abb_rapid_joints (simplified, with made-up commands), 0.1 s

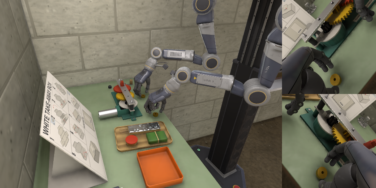R joints 51 -12 -15 102 26 -67 -55, 375 -286 33, 0 0 -100, 97 23 0, 40, tips 15 19 124, 24 74 125, 6 74 125, -10 41 64, -22 39 58. L joints -59 10 14 83 -16 -57 23, 398 -97 34, 0 0 -100, -89 45 0, 40, tips 15 -20 124, 24 -74 125, 6 -75 125, -10 -41 64, -22 -40 58. Torso joints 689. Base. Camera 820 583 601, -38 -77 -51, -90 44 1
T_ROB_R: MoveAbsJ [50.9,-12.0,-15.3,101.8,26.5,-67.1,-55.3], v10, fine, tool0;
T_ROB_R: g_MoveTo 39.8;
T_ROB_R: Set_thumb [14.7,19.2,124.4];
T_ROB_R: Set_index [23.8,73.8,125.4];
T_ROB_R: Set_middle [6.2,74.2,125.2];
T_ROB_R: Set_ring [-9.9,40.8,64.3];
T_ROB_R: Set_little [-21.7,39.3,58.0];
T_ROB_L: MoveAbsJ [-59.0,9.7,13.6,82.6,-15.8,-57.1,22.8], v10, fine, tool0;
T_ROB_L: g_MoveTo 39.6;
T_ROB_L: Set_thumb [14.9,-19.8,124.0];
T_ROB_L: Set_index [23.8,-74.3,125.2];
T_ROB_L: Set_middle [5.9,-74.5,125.2];
T_ROB_L: Set_ring [-9.6,-41.0,64.4];
T_ROB_L: Set_little [-21.6,-39.6,58.1];
Set_torso [689.3];
Set_base [0.0,0.0,0.0];

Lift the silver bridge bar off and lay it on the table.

T_ROB_R: MoveAbsJ [50.2,-8.4,-16.0,107.4,24.6,-73.7,-48.0], v300, fine, tool0;
T_ROB_R: g_MoveTo 45.2;
T_ROB_R: Set_thumb [14.7,17.0,124.4];
T_ROB_R: Set_index [23.3,76.4,125.4];
T_ROB_R: Set_middle [6.7,76.8,125.1];
T_ROB_R: Set_ring [-9.9,40.5,65.1];
T_ROB_R: Set_little [-21.0,39.0,59.0];
T_ROB_L: MoveAbsJ [-58.3,14.0,13.5,85.5,-16.8,-64.5,22.7], v300, fine, tool0;
T_ROB_L: g_MoveTo 45.3;
T_ROB_L: Set_thumb [14.9,-16.8,123.9];
T_ROB_L: Set_index [23.8,-77.0,125.1];
T_ROB_L: Set_middle [5.9,-77.2,125.2];
T_ROB_L: Set_ring [-9.6,-41.1,65.0];
T_ROB_L: Set_little [-21.4,-39.6,58.1];
Set_base [-0.1,0.1,0.0];
